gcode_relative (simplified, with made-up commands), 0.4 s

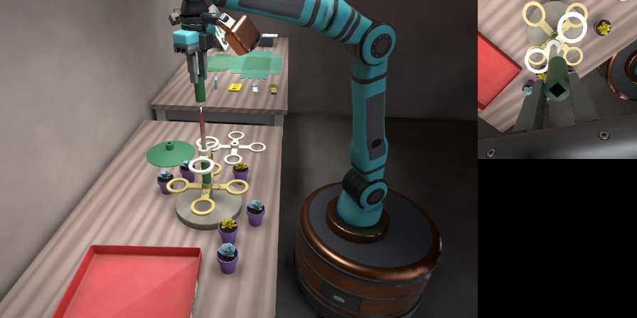R 698 67 443, 0 1 -100, -73 -68 0, 26. Base. Camera 779 913 747, -18 -81 -56, -97 22 -1

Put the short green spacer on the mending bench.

G91 G1 X-16.4 Y-58.9 Z-62.6 A0.3 B0.1 C-4.5 S20.5
